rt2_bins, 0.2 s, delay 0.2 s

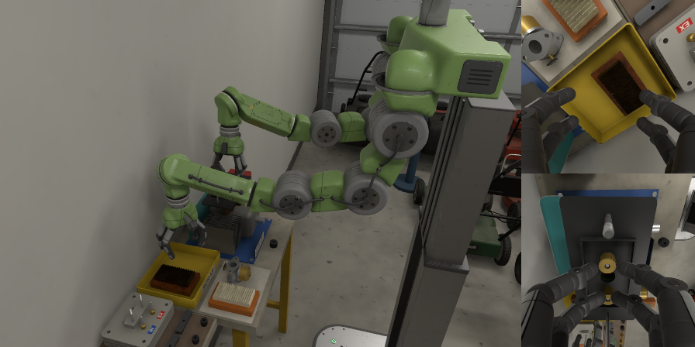R 550 -4 1085, 0 16 -99, -100 -1 0, 20, tips 18 -18 146, 18 18 146, -18 10 144, -18 -11 144. L 601 249 1002, 1 0 -100, 64 77 0, 72, tips 18 43 147, 18 -45 147, -18 -43 147, -18 43 147. Base. Camera 156 1040 1771, 23 -83 -51, -96 -27 0

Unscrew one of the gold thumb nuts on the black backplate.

0 132 124 123 128 128 41 229 128 130 128 128 125 128 128 126 128 128 131 128 121 123 144 127 128 85 161 128 123 128 128 134 128 128 134 128 128 122 128 128 128 128
